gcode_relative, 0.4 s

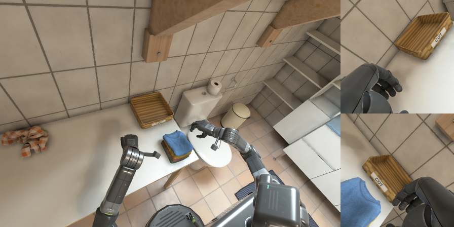R 482 -172 193, 28 2 -96, 90 34 27, 32, tips 15 23 124, 21 71 126, 4 71 125, -13 72 122, -28 74 109. L 530 208 204, 14 -1 -99, -92 37 -13, 34, tips 15 -23 124, 21 -71 125, 4 -71 125, -13 -72 122, -28 -73 110. Base. Camera 188 388 994, 45 -46 -76, -48 -85 23

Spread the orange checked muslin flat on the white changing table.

T1 G91 G1 X1.1 Y2.1 Z-0.2 A-0.1 B0.0 C0.0 S32.1
T2 G91 G1 X1.5 Y2.0 Z-1.0 A0.0 B0.0 C0.0 S33.9
M100 (base) 37.4 76.3 0.0
